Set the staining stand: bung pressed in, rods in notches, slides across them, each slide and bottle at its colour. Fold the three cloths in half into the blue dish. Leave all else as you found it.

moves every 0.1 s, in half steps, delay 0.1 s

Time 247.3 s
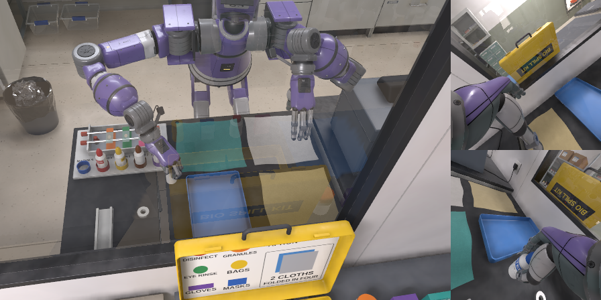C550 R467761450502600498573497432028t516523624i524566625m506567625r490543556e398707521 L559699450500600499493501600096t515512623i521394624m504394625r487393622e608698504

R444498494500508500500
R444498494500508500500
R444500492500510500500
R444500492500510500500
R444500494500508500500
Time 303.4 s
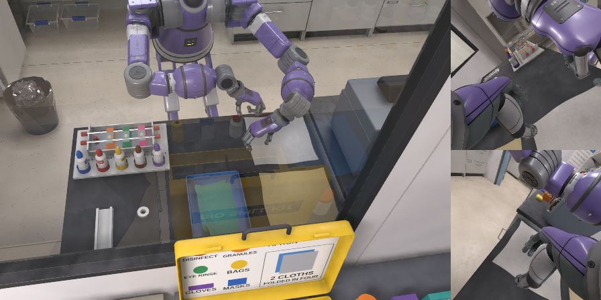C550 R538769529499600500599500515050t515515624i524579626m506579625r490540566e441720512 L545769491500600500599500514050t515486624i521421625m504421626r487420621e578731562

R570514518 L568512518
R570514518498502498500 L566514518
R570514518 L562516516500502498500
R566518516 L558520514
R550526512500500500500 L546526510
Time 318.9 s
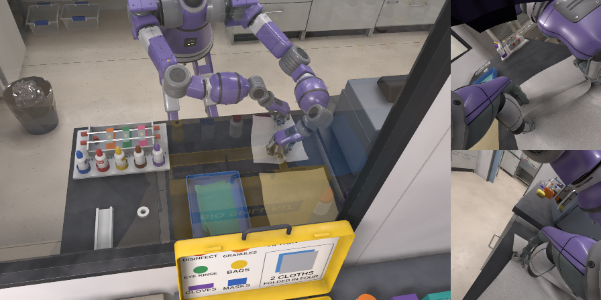C550 R567787536502600500600498509000t517548620i523560625m505555624r490543556e469730524 L568786496500600500600500509041t514477625i521423626m504417625r487450622e580735566

R496510498 Lt500493500
Lt500492499r500501500
Ri498487495 Lt500491499
Lt501490499
hold
Lt501489499
L496508500t500488499
Lt500488498
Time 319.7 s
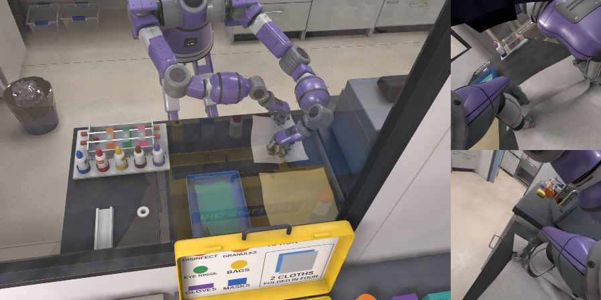C550 R567787536501600500600499510000t516548620i523560625m505555624r490543556e470730525 L569786496501600500600499510037t515473626i521425626m504417625r487453621e580734566

Lt500486498
Lt501486498
hold
L496508500t501485498
hold
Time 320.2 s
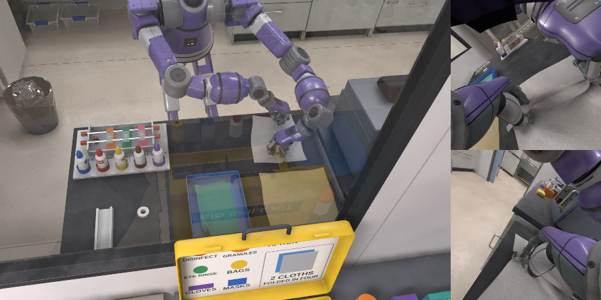C550 R567787536501600500600499510000t516548620i523560625m505555624r490543556e470730525 L569786496501600500600499510030t515466626i521425626m504417625r487453621e580734566

hold
Lt501490496i500505499m500502499r499485501
Lt502477492i500513498m500507499r500477500
Lt503469487i499517496m500510498
Lt503475488i499515496m500509499
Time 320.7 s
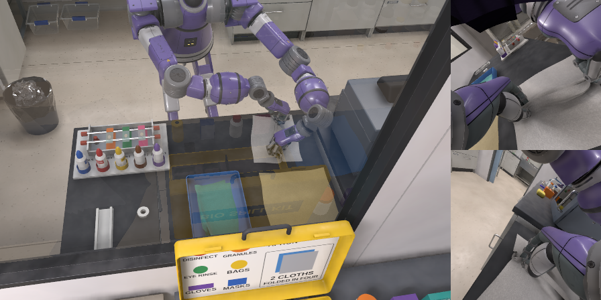C550 R567787536501600500600499510000t516548620i523560625m505555624r490543556e470730525 L568787496500600500600500509005t516447622i521432625m504422625r487436622e580735566

L502506500
L500508500
Li500514496
R496512498
hold
hold
R496510498
L500510500
hold
L500508502
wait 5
R496512498
hold
R496510498 L500510500
hold
hold
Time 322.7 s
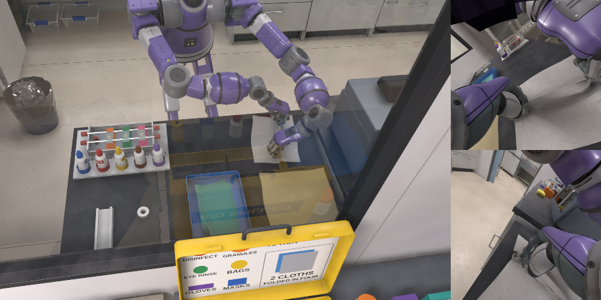C550 R567787536501600500600499510000t516548620i523560625m505555624r490543556e469730525 L568787496499600499600501510000t515443620i522432625m504427624r487430621e580735566

L500508502
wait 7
R494506498 L500504500
R492500498 L500498502
R492490498 L500488502
R492478498i499487495 L500478500t503484492
R490466500 L500468498
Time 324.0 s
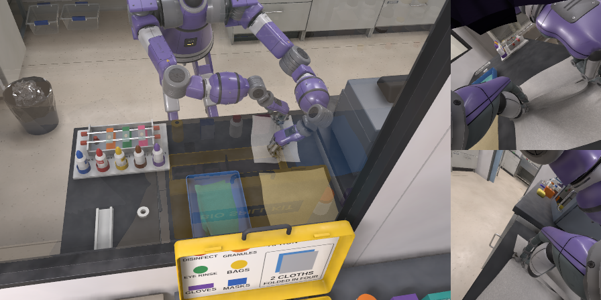C550 R566786536501600500600499509000t517548620i522559625m505554624r490543556e469730524 L568786497500600500600500509000t515442620i522432625m504428624r487430621e580735566

R490462498 L500464500
R488460498 L498460500t503484492i498517496m500504500r500502500
R484460498502498502500 L498460500m500504499
R482462498t501515493 L496460498500498500500r500502500
R482462498500496500500 L496462498500496500500t504484491i499518495r500502500
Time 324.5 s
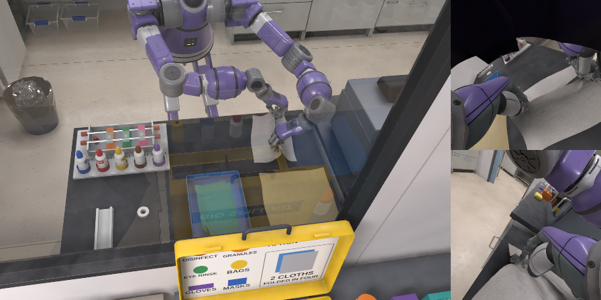C550 R563777535500600500600500510000t517548620i524558625m505553623r490543556e466725521 L568777496500600500600500509000t514441620i521431626m504429624r487432621e582732567

R480462496 L496462498m500503499
R480462496500496502500i497487495e482472486 L496460498500498500500
R482464496 L496462500502496500500
R482462498 L496462500
R482462498500498500500 L496462498500498500500
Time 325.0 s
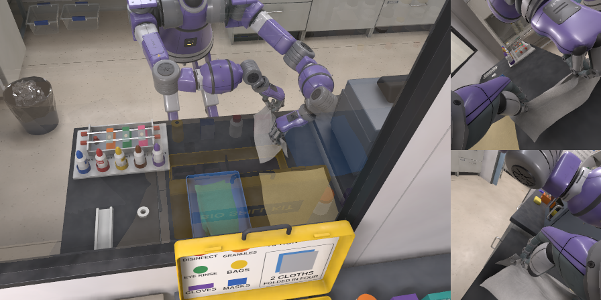C550 R558767534499600500599501513000t517548620i523559625m505553623r490543556e461719517 L567766496500600500599500512000t514441620i521431626m504429624r487433621e583728566

R480462496500496500500 L494460498500498500500
R482468496m501490495 L496466500
R486472500502498502500 L498472500500498500500
R490480500500498502500 L498480498
R494486500 L498486498500498500500
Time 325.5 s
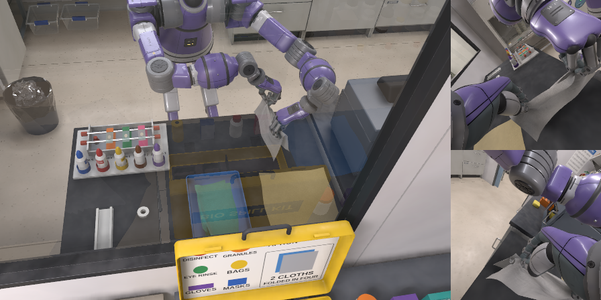C550 R554758534499600500599501514000t517548620i523558625m506553624r490543556e458715515 L566757496500600500599499514000t514441620i521431626m504429624r487434621e584725566

R496494498
L500498500
R500500500
hold
hold
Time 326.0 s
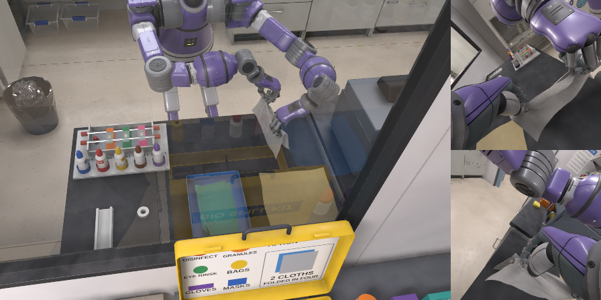C550 R553756534499600500599501515000t518548620i523559625m507553624r490543556e457714515 L565755496500600500599499515000t514441620i521431626m504429624r487434621e584724565

hold
hold
hold
hold
hold
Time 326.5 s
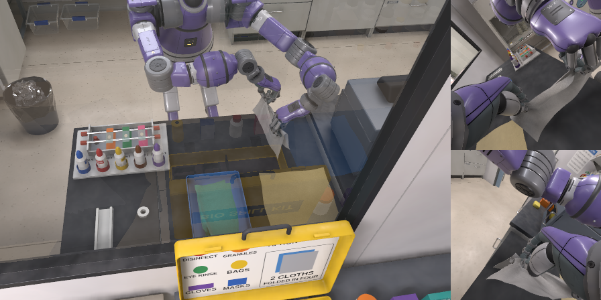C550 R553756534499600500599501515000t518548620i523559625m507553624r490543556e457714515 L565755496500600500599499515000t514441620i521431626m504429624r487434621e584724565

hold
hold
hold
hold
hold
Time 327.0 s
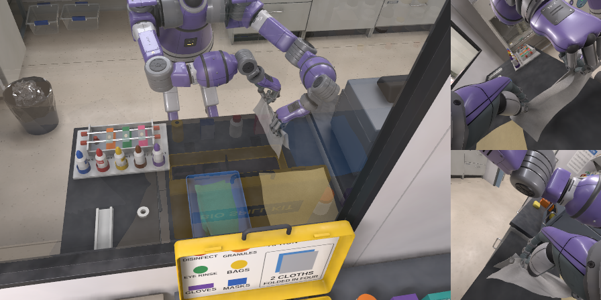C550 R553756534499600500599501515000t518548620i523559625m507553624r490543556e457714515 L565755496500600500599499515000t514441620i521431626m504429624r487434621e584724565

hold
hold
hold
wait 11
R494498498 L494500498
R486498496 L486498496
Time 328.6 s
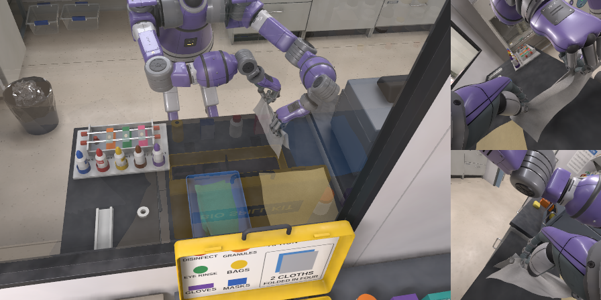C550 R553756534499600500599501515000t518548620i523559625m507553624r490543556e457714515 L565755496500600500599499515000t514441620i521431626m504429624r487434621e584724565

R478498492 L474498494
R470498490 L468496492e496498494
R462496490502500500500 L460496488e492498490
R456494488 L452494486e488498486
R452494486 L448496486
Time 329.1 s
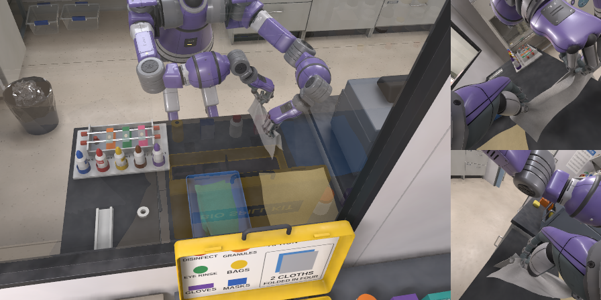C550 R545755531499600500599501515000t518548620i523559625m507553624r490543556e451715513 L558755493501600501599499515000t514441620i521431626m504429624r487434621e582724564

R452494484500502500500 L448496486
R452496486e452496494 L450496486500502502500
R454496486e448492494 L450496486
R460496488 L456496488
R466496490502500500500 L464498490498500500500
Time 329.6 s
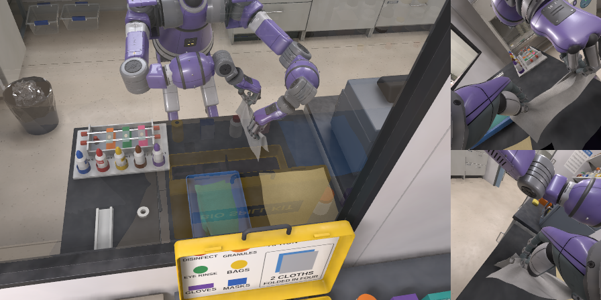C550 R533754528500600500599500514000t518548620i523559625m507553624r490543556e438714511 L544754490500600501599500514000t514441620i521431626m504429624r487434621e578725559

R474496492 L472496492
R482498494500500500500 L480498496
L490500498
R496500498
hold
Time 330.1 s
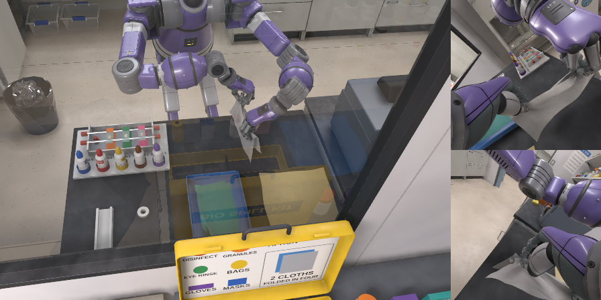C550 R528753526500600500599500514000t518548620i523559625m507553624r490543556e432714511 L539753488500600500599500514000t514441620i521431626m504429624r487434621e575725557

R500500500
hold
hold
B502500500
B510498500
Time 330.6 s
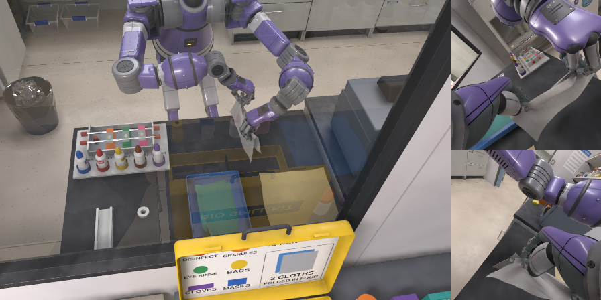C550 R528753526500600500599500514000t518548620i523559625m507553624r490543556e432714511 L539753488500600500599500514000t514441620i521431626m504429624r487434621e575725557

L500500498 B521496501
B534493502
B545492502
B553490502
B560489502
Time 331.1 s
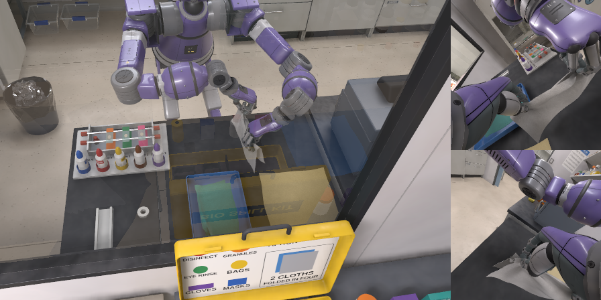C550 R530753511500600500599500515000t518548620i523559625m507553624r490543556e433714498 L541753473500600499599500515000t514441620i521431626m504429624r487434621e576725545

B564488503
B566488503
B566488503
B564488503
B559489502
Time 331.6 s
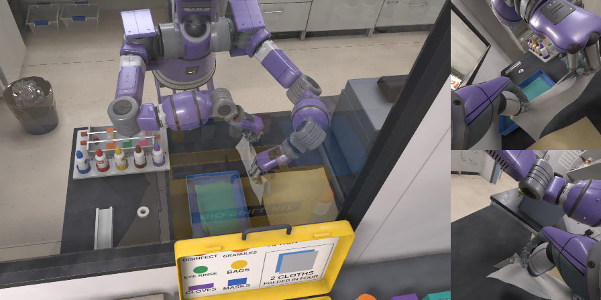C550 R534753477500600500599500516000t518548620i523559625m507553624r490543556e437714464 L545753439500600500599500516000t514441620i521431626m504429624r487434621e580725512

B552490502
B543492502
B533494502
B522496501
hold
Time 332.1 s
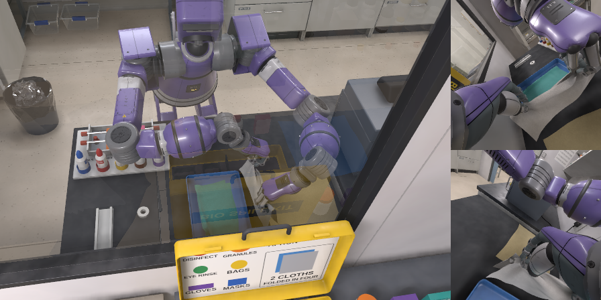C550 R537753453500600501599500516000t518548620i523559625m507553624r490543556e441714438 L548753416500600500599500516000t514441620i521431626m504429624r487434621e583725487

hold
hold
B501500500
hold
hold
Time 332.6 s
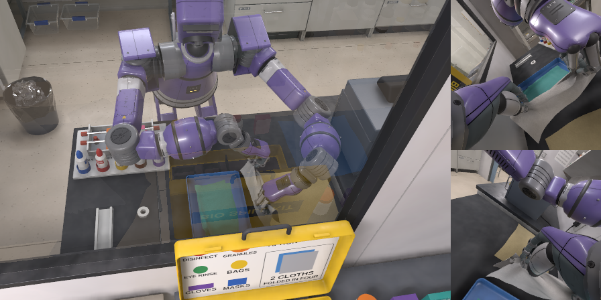C550 R537753453500600500599500516000t518548620i523559625m507553624r490543556e441714435 L549753415500600499599500516000t514441620i521431626m504429624r487434621e583725485

hold
hold
hold
hold
hold
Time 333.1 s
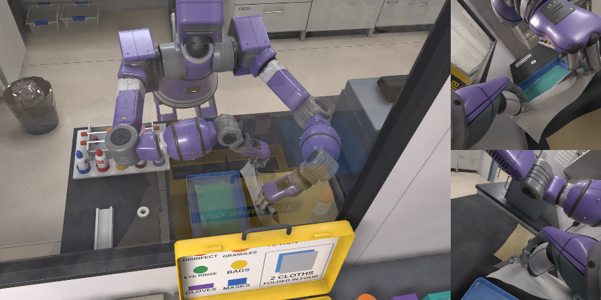C550 R537753452500600500599500516000t518548620i523559625m507553624r490543556e441714435 L549753415500600500599500516000t514441620i521431626m504429624r487434621e583725484

hold
hold
hold
hold
hold
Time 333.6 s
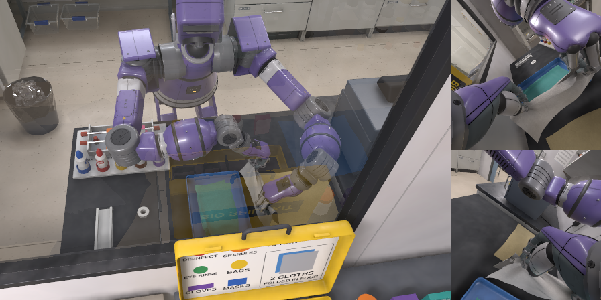C550 R537753452500600500599500516000t518548620i523559625m507553624r490543556e441714435 L549753415500600500599500516000t514441620i521431626m504429624r487434621e583725484

hold
hold
hold
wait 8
R498504500 L498504500
R494506498 L494506498
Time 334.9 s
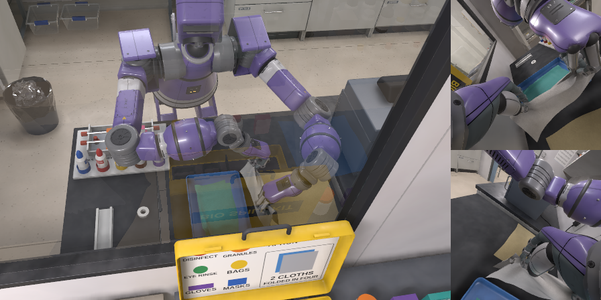C550 R537753452500600500599500516000t518548620i523559625m507553624r490543556e441714435 L549753415500600500599500516000t514441620i521431626m504429624r487434621e583725484

R490510496 L490510498
R486514496 L486514496
R484520496 L482520496
R480522494 L480522496
R478522494498500500500 L480522496
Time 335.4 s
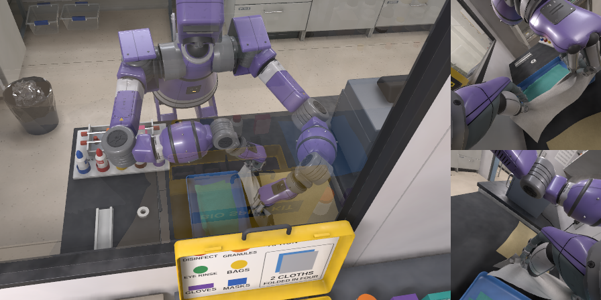C550 R534757451500600500599500516000t518548620i523559625m507553624r490543556e438716435 L545757414500600500599500516000t514441620i521431626m504429624r487434621e582727484

R478522496 L478522496
R478522496 L476522496
R476520496 L476520496
R476520496 L476520496
R476520496 L476518496
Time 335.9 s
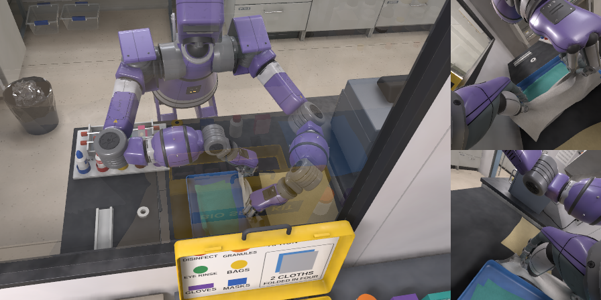C550 R528762450500600499599500516000t518548620i523559625m507553624r490543556e432719436 L539762413500600500599500516000t514441620i521431626m504429624r487434621e579730483

R476520496 L476518496
R474518496 L474518496
R474516496 L474518496
R474516496 L474516496
R472516496 L474516496
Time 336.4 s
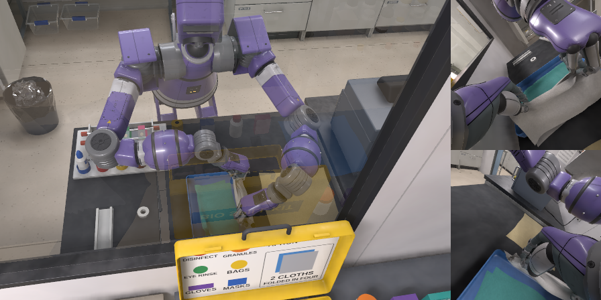C550 R521767449500600500599500516000t518548620i523559625m507553624r490543556e425721438 L533767411500600500599500516000t514441620i521431626m504429624r487434621e576733481

R472516496 L472516496
R472514496e472498508 L472514496
R472514496 L472514496
R472512494 L474514496
R472514496 L472514496
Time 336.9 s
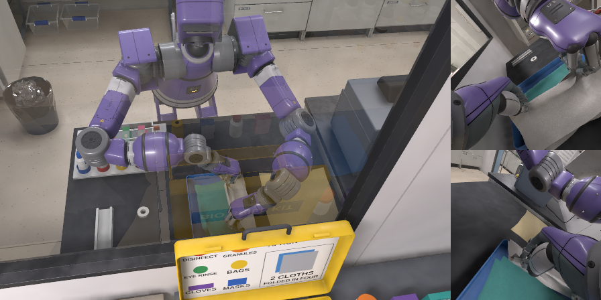C550 R514771448500600499599500516000t518548620i523559625m507553624r490543556e417722440 L526771410500600500599500516000t514441620i521431626m504429624r487434621e572735480

R472514496 L472512494
R472514496 L472512496
R472512496 L472512496
R472512496 L472512496
R472512496 L472512496
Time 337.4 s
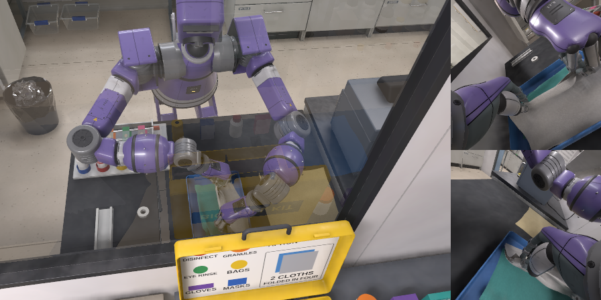C550 R507774447500600500599500516000t518548620i523559625m507553624r490543556e410723443 L518774409500600500599500516000t514441620i521431626m504429624r487434621e568736478

R470514496 L470514496
R472512496 L470512496
R472512496 L470512496
R472510494 L472510496
R470510494 L472510496
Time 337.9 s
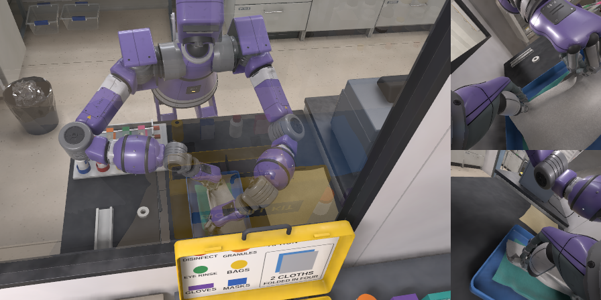C550 R499777446500600499599500516000t518548620i523559625m507553624r490543556e403724446 L511777408500600500599500516000t514441620i521431626m504429624r487434621e563738476

R474510496 L474510496
R478508498 L478508496
R484506498 L484506498
R488504498 L490504498e498494494
L494502498e500494496
